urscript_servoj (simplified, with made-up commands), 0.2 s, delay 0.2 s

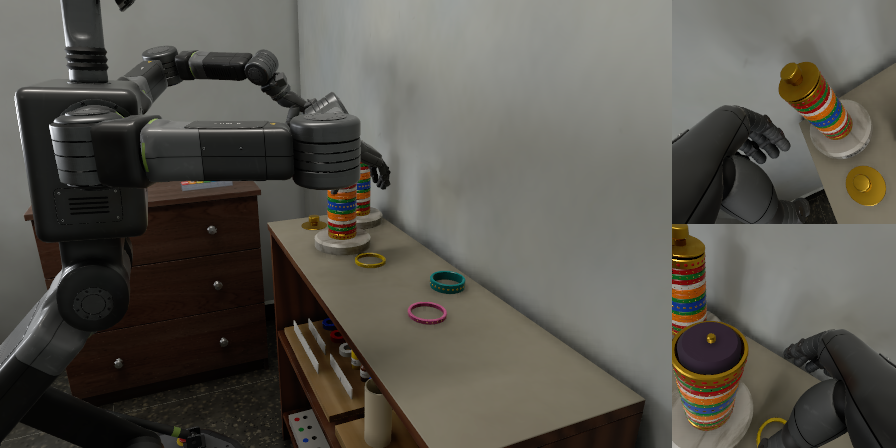R joints 93 27 -88 101 -122 61 -101, 531 29 183, 0 33 -94, 98 17 6, 96, tips 15 -10 124, 22 105 125, 4 104 125, -13 104 121, -28 102 104. L joints 135 65 -124 113 78 -64 54, 492 315 241, 0 0 -100, -100 -7 0, 52, tips 15 -14 124, 21 -80 125, 4 -81 125, -13 -81 121, -27 -83 109. Torso joints 269. Base. Camera 119 -982 475, 32 89 -34, 94 -34 -1
right: servoj([1.6269, 0.4698, -1.5386, 1.7645, -2.1372, 1.0559, -1.7699])
right: rq_move(0)
right: set_thumb([0.015, -0.010, 0.124])
right: set_index([0.022, 0.105, 0.125])
right: set_middle([0.004, 0.104, 0.125])
right: set_ring([-0.013, 0.104, 0.121])
right: set_little([-0.028, 0.102, 0.104])
left: servoj([2.3522, 1.1333, -2.1562, 1.9692, 1.3572, -1.1163, 0.9438])
left: rq_move(117)
left: set_thumb([0.015, -0.014, 0.124])
left: set_index([0.021, -0.080, 0.125])
left: set_middle([0.004, -0.081, 0.125])
left: set_ring([-0.013, -0.081, 0.121])
left: set_little([-0.027, -0.083, 0.109])
set_torso([0.269])
set_base([0.000, 0.000, 0.0000])

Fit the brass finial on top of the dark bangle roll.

right: servoj([1.3623, 0.6405, -1.4988, 1.8185, -2.3236, 0.6708, -1.6920])
right: set_thumb([0.015, -0.011, 0.124])
right: set_index([0.021, 0.105, 0.125])
right: set_middle([0.004, 0.105, 0.125])
right: set_ring([-0.013, 0.105, 0.122])
right: set_little([-0.028, 0.103, 0.103])
left: servoj([2.1961, 1.0370, -2.1298, 2.0092, 1.1497, -1.2552, 1.4249])
left: rq_move(116)
left: set_thumb([0.015, -0.013, 0.124])
left: set_index([0.020, -0.080, 0.125])
left: set_ring([-0.013, -0.082, 0.121])
set_base([0.000, 0.000, -0.0001])
